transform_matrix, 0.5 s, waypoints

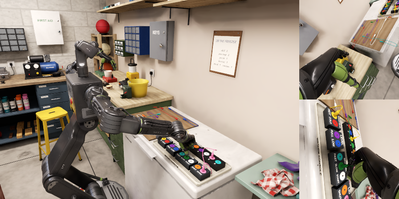R 401 -556 73, 26 -25 -93, 70 71 0, 0, tips 16 35 105, 19 53 107, 7 44 72, -10 41 64, -21 40 58. L 297 401 367, -1 0 -100, -87 49 1, 96, tips 15 12 123, 21 -106 124, 4 -106 125, -13 -107 122, -28 -104 102. Base. Camera -200 -1198 686, 46 82 -34, 87 -49 0
right matrix: -0.661 0.702 0.263 0.401 0.654 0.712 -0.255 -0.556 -0.366 0.004 -0.930 0.073; gripper: 0.000; thumb: 0.016 0.035 0.105; index: 0.019 0.053 0.107; middle: 0.007 0.044 0.072; ring: -0.010 0.041 0.064; little: -0.021 0.040 0.058
left matrix: -0.494 -0.870 -0.007 0.297 -0.870 0.494 0.000 0.401 0.003 0.006 -1.000 0.367; gripper: 0.096; thumb: 0.015 0.012 0.123; index: 0.021 -0.106 0.124; middle: 0.004 -0.106 0.125; ring: -0.013 -0.107 0.122; little: -0.028 -0.104 0.102
base: 0.000 0.000 0.000

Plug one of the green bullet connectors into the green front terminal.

right matrix: -0.674 0.702 0.230 0.398 0.657 0.712 -0.249 -0.556 -0.339 -0.017 -0.941 0.049; thumb: 0.018 0.040 0.105; index: 0.020 0.049 0.106; middle: 0.007 0.044 0.070; ring: -0.010 0.041 0.062; little: -0.021 0.039 0.056
left matrix: -0.494 -0.870 -0.008 0.298 -0.870 0.494 0.000 0.400 0.003 0.007 -1.000 0.367
base: 0.000 0.000 -0.001
